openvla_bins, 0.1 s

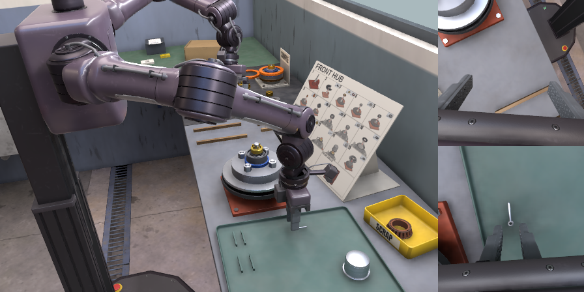R 188 191 988, 7 86 50, 13 49 -86, 24. L 23 -145 1276, -5 98 19, -94 -11 33, 110. Base. Camera 705, -7 -86 -50

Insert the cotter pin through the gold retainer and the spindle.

128 132 130 128 128 128 55 128 128 128 128 128 128 254 128 128 128
